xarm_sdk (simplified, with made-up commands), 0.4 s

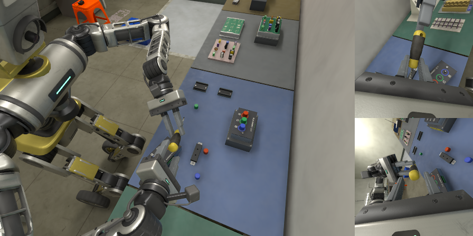R 471 -115 909, 0 92 -40, 50 -34 -79, 50. L 469 -33 879, 47 -68 -57, -86 -20 -46, 23. Base. Camera 561 -324 1382, -17 56 -81, 97 23 -4
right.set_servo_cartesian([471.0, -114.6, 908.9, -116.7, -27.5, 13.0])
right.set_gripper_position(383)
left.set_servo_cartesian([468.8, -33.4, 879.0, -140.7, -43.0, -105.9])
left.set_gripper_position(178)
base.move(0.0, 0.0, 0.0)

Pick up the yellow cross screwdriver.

right.set_servo_cartesian([471.1, -75.7, 892.8, -115.9, -27.8, 12.6])
left.set_servo_cartesian([468.8, -33.3, 879.1, -140.7, -43.0, -105.9])
left.set_gripper_position(104)
